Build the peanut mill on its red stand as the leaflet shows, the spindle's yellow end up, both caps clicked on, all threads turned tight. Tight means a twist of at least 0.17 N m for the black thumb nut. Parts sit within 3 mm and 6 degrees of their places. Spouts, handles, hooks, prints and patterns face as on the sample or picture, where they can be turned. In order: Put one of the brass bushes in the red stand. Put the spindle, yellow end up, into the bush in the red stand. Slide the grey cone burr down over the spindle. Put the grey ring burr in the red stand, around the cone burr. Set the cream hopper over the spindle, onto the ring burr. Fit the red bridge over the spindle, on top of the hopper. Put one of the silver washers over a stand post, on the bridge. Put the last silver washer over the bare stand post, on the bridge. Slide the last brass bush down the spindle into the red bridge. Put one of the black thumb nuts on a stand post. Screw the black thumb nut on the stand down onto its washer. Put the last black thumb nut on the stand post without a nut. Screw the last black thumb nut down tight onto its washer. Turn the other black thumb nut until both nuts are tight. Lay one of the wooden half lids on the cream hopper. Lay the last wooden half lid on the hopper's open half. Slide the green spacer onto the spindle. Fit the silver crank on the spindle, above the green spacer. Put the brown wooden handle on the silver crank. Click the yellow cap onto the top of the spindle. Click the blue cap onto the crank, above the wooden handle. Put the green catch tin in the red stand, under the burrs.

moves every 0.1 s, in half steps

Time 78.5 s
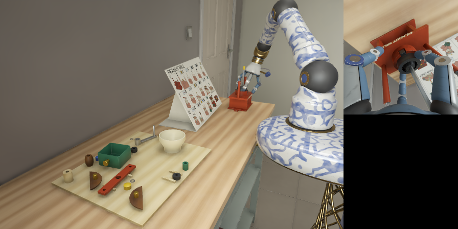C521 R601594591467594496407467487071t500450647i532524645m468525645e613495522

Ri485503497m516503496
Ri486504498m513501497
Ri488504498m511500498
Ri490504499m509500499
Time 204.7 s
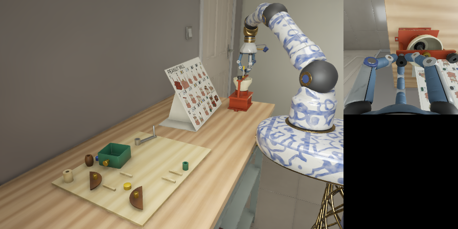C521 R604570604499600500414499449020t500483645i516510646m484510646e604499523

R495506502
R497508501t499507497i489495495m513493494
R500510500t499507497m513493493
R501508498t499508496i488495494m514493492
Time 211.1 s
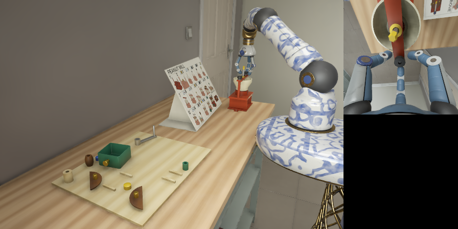C521 R603573604499600501457499590040t500469648i523513646m477514647e595503523

Rt500503499
R501498498
hold
Rt500501500
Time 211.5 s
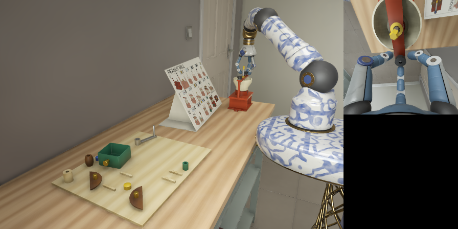C521 R604573604499600500457499590038t500472647i523513646m477514647e596503523

hold
R489498502
R468498512
R459498523
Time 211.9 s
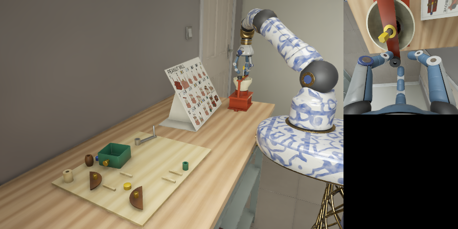C521 R599573606499600500457499590038t500472647i523513646m477514647e595505524

R468500535
R489500541t500502499
R512500543t500504499
R533502532
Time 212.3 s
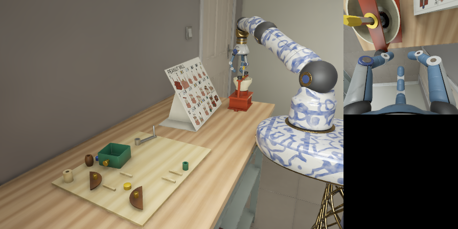C521 R597573614499600500457500590036t500475646i523513646m477514647e601517532

R546504513t500501500
R544500491t500497501
R532500471
R513500460t500495501
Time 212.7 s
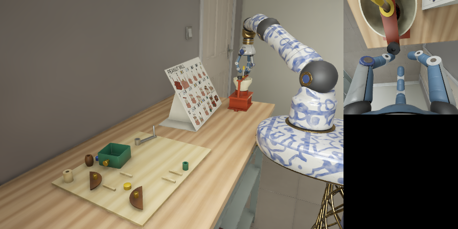C521 R605573611498600500457499590035t500476646i523513646m477514647e602513530

R493500457t500494501
R472500466t500495501
R457500484
R460500509
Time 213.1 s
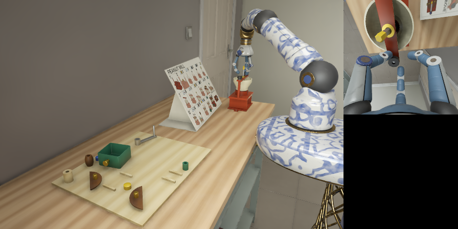C521 R599573606499600501457499590040t500470647i523513646m477514647e596505524

R472500530t500501500
R490500539
R510500542t500505499
R533502532t500505499
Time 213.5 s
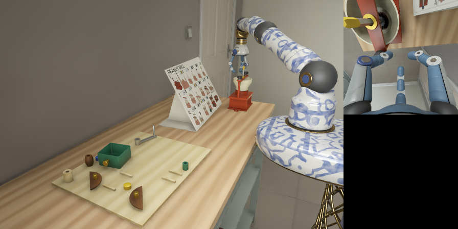C521 R597573614499600500457499590037t500474646i523513646m477514647e601516532

R550502514
R546500491
R532500471
R513500458t500495502
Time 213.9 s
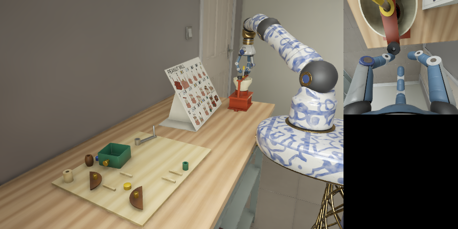C521 R606573611499600500457499590035t500476646i523513646m477514647e603513530

R491500456t500495502e456448458
R472500466t500495501
R459500485
R460500509
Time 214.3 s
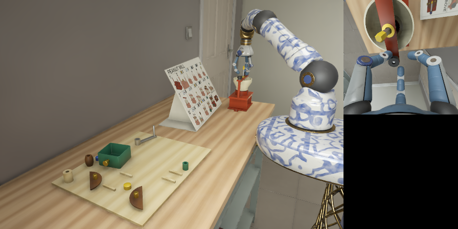C521 R599573606499600501457499590039t500470647i523513646m477514647e595505524

R470500529t500501500
R487500540t500503499
R510500542t500505499
R529500519t500506499
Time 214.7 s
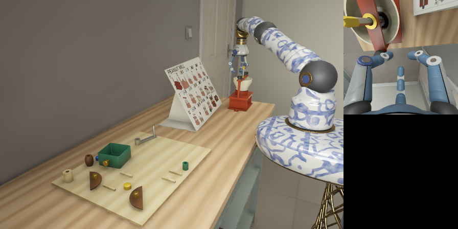C521 R597573614499600500457500590036t500475646i523513646m477514647e600517532

R538502478
R535502445t500497501
R531502439t500495504i497498501m504497500
R524504458t500489509
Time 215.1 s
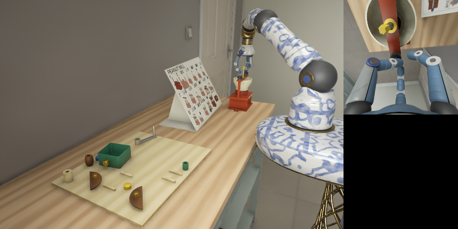C521 R603572605499600501457498590020t500496636i522512647m478512647e597505524

Ri496498500m505497500
Ri495497500m505497500
Rt500490507i493496497m507497497
Rt500496503i485491492m515492492
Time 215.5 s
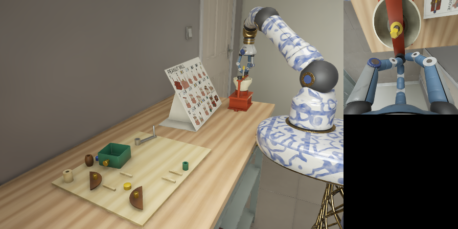C521 R604572604499600501457499590011t500497638i516509646m484509646e596503523

R503514499498518499500t500483509i499499500m501500500
R503514499497560501500t500480510i500500501m500500501
R503514499497594501500t500486509i498499500m501499500
R501514496497606501500t500492506i492496496m507496496e478514501
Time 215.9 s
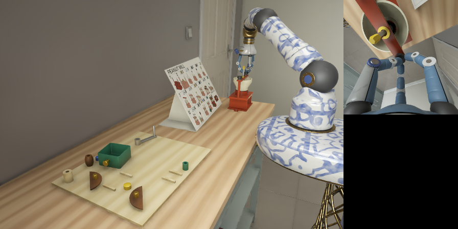C521 R604572604499600501505499600011t500496639i516509646m484509646e595504523

R501514496497610501500t500495504i489494494m511494494e477516500
R501514498497610501500t500493505i492496496m508495496
R501514498497610501500t500492505i494497497m505496497
R501512498497610501500
